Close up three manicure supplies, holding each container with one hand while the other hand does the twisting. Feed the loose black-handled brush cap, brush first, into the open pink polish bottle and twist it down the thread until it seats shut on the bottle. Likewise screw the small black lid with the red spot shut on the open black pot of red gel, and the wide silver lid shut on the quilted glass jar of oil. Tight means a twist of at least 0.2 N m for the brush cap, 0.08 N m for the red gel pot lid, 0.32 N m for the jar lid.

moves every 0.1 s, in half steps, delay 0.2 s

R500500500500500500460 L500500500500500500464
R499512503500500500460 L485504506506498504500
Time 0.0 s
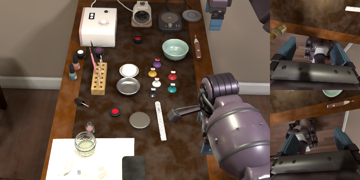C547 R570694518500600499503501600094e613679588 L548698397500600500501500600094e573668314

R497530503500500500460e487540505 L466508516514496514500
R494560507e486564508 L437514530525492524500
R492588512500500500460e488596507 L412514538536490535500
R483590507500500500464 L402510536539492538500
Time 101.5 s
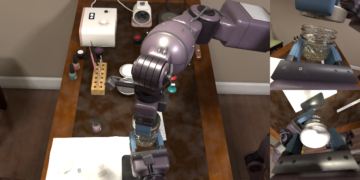C547 R507689402500600500523500597073e549665474 L508706406485474595599500515061e578695305

R500502500
R500504500
R499506498502498499500
R499508498
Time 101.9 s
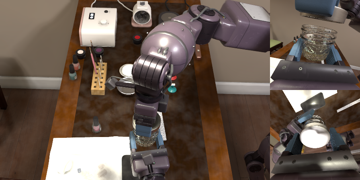C547 R507689402500600500523500597073e549666474 L508706406485474595599500515061e578695305

R499510498
R498510501
R501510502
R500510500
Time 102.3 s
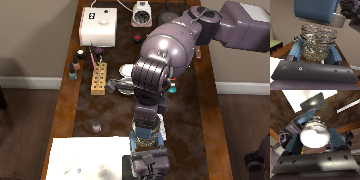C547 R507691402500600500522500598073e549666474 L508706406485474595599500515061e578695305

R500510500
R500512500
R500512500
R500510500
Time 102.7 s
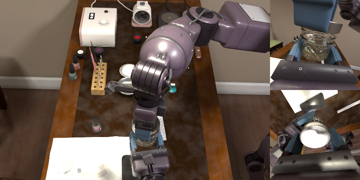C547 R507693402500600500522500598073e548668474 L508706406485474595599500515061e578695305

R500508500
R500510500
R500498500 L500500500
R500498500 L500498500
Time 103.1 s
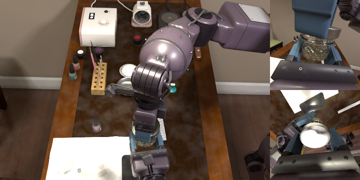C547 R507695402500600500522500598073e548669475 L508707406485474595599499515061e578695305

hold
hold
L500500500
hold
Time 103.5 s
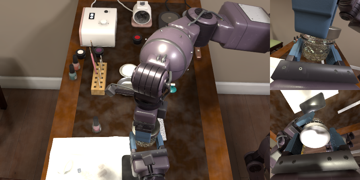C547 R507695402500600500522500598073e548669475 L508707406485474595599500515061e578695305

R500498500500514500500
R500500500500554500500
R500500500498592501500
R500500500499608503500
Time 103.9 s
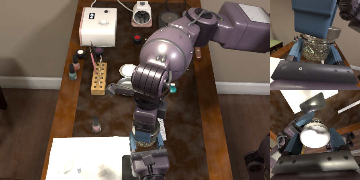C547 R507695402500600500526500597073e548668475 L508707406485474595599499515061e578695305

R500500500499612503500
R500500500498614501500
R500502500498614501500
R500502500499614503500
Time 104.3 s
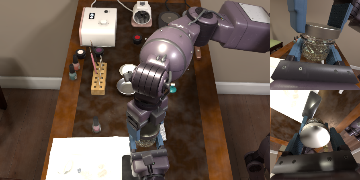C547 R507695402500600500584500555073e548668475 L508707406486474595599500515061e577695305

R500500500501614502500
R500500500499616503500e503486503
R500502500499616503500
R500500500499614503500
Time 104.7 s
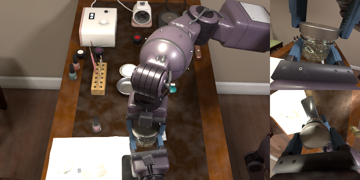C547 R507695402501600500597499475073e548667475 L508707406486474595599499515061e577695305

R500500500501614502500
R500500500501614502500
R500502500499614503500
R498502501499614503500
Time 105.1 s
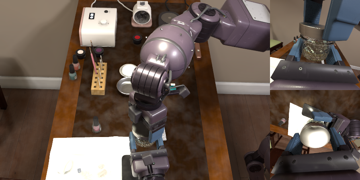C547 R507695402501600500555499416073e549664475 L508707406486474595599500515061e577695305

R498502501501610502500
R500500500501600502500e506486500
R500502500501584502500
R499500503500564500500
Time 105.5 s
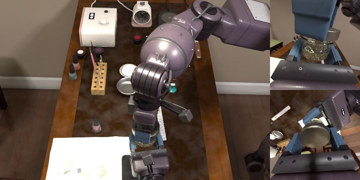C547 R507696402500600499466499406073e549663476 L508707406485474595599499515061e577695305

R498500501500546500500
R498500501500526500500
R500500500
hold
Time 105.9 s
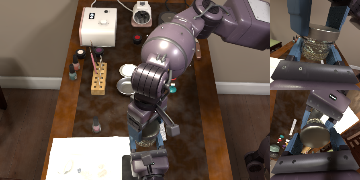C547 R507696402500600500427500432073e550661476 L508707406487474596599499513061e577695305

hold
L500498500500496500522
hold
hold
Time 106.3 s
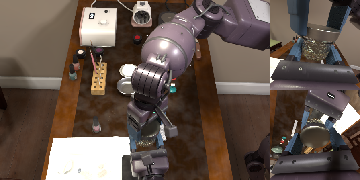C547 R507696402500600500425500434073e550661476 L508707406487474596599499513060e577695305

hold
hold
hold
R501498502
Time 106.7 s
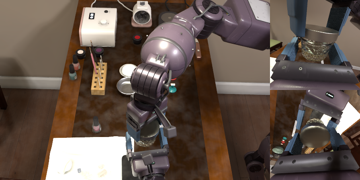C547 R507696402501600500423500436073e550661476 L508706406486474596599499514082e577695305

R498498512
R496500528
R492502549
R484506561
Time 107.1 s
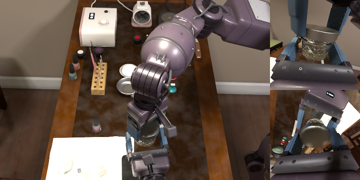C547 R507696402500600500424500435073e550661477 L508707406485474595599499515082e578695305

R474518563
R462538555
R447562544
R435576536
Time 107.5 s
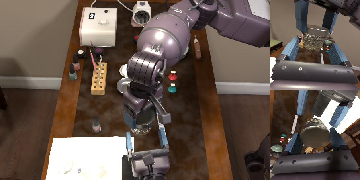C547 R504698414500600499424500435073e548661487 L508706406485474595599499515082e578695305

R431582531
R431582531 L500500500
R431584531
R434584529
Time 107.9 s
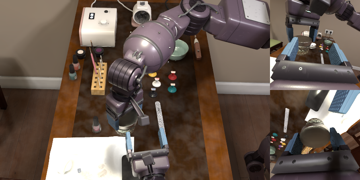C547 R491713423501600500424500436073e544671490 L508707406485474595599499515082e578695305

R443582524
R456578518
R472570511
R483560505
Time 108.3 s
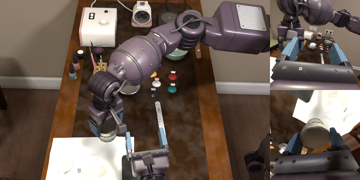C547 R477731429501600500423500436073e543683485 L508707406485474595599499515082e578695305

R492544501500500500500
R496528500
hold
R502502499
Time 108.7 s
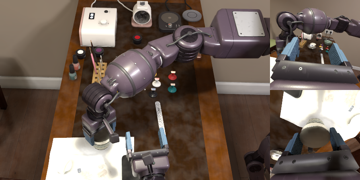C547 R473743431500600500423500436073e542691481 L508707406485474595599499515082e578695305

hold
hold
hold
R500502500
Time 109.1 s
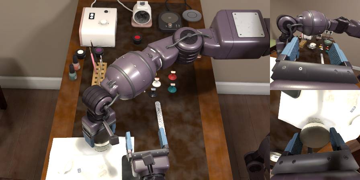C547 R473746431500600500423500436073e542692481 L508707406485474595599499515082e578695305

R497506499500498500500
R497510499
R500510500
R501508502
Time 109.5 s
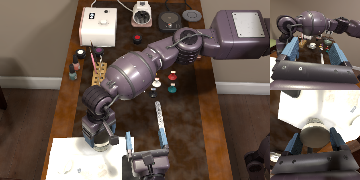C547 R473746431500600500423500436073e543693481 L508707406485474595599499515082e578695305

R500500500
hold
hold
hold
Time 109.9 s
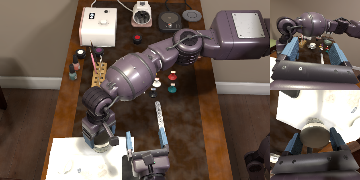C547 R472748431500600500424500435073e543694481 L508706406485474595599499515082e578695305

hold
hold
R500500500500500500513
hold
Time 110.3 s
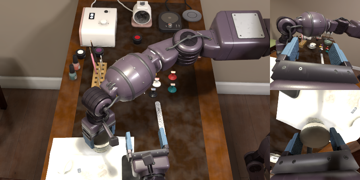C547 R472748431500600500424500435073e543694480 L508707406485474595599499515082e578695305

hold
hold
hold
hold
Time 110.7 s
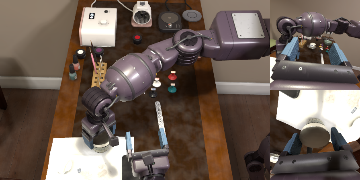C547 R472748431500600500424500435086e543694480 L508707406485474595599499515082e578695305

hold
hold
R500488500
R501472502
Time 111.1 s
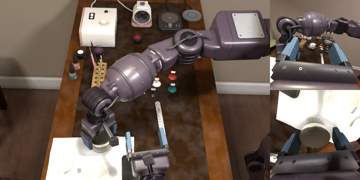C547 R472748431500600500424500435086e543694480 L508707406485474595599499515082e578695305

R503446503
R506426504
R516408508
R529402514
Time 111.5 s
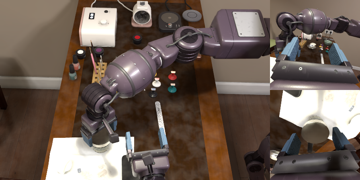C547 R473742431500600500424500435086e542690482 L508707406485474595599499515082e578695305

R540400518
R544404518500500500500
R537426515
R524452512
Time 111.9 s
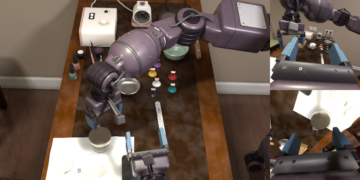C547 R478722433500600500424500435086e543678491 L508707406485474595599499515082e578695305

R510478504
hold
hold
hold
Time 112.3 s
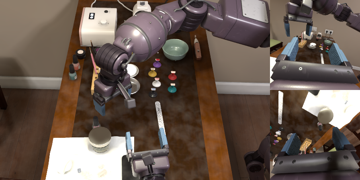C547 R484710436500600500424500435086e544671497 L508707406485474595599499515082e577695305

hold
hold
hold
hold
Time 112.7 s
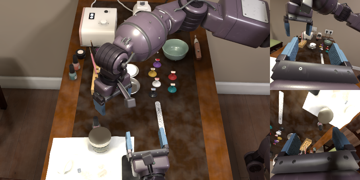C547 R484710436500600500424500435086e544671497 L508707406485474595599499515082e577695305

hold
hold
hold
hold
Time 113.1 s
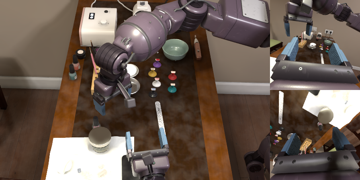C547 R484710436500600500424500435086e544671497 L508707406485474595599499515082e577695305

hold
hold
hold
hold
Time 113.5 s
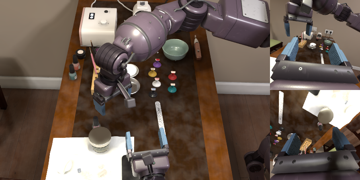C547 R484710436500600500424500435086e544671497 L508707406485474595599499515082e577695305

hold
hold
hold
hold
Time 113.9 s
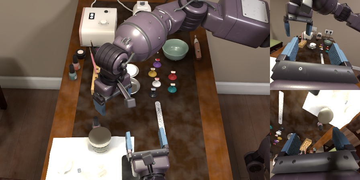C547 R484710436500600500424500435086e544671497 L508707406485474595599499515082e577695305

done
